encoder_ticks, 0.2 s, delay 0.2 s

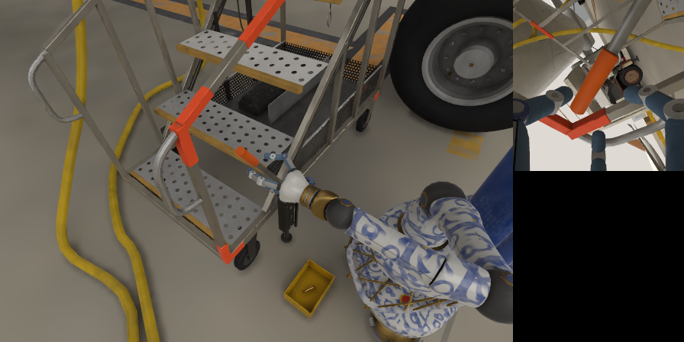R joints -78 70 -102 124 4 -4 -57, 580 -96 887, 71 -71 1, 62 61 -49, 66, tips 0 -41 146, 35 20 146, -35 20 147. Torso joints 198. Camera 592 448 1483, 0 -67 -74, -99 9 -8
1162,2848,884,3461,2097,2005,1401,66,0,-41,146,35,20,146,-35,20,147,198

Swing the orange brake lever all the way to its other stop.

1188,2844,894,3450,2097,1991,1402,66,0,-41,146,35,20,146,-35,20,147,198
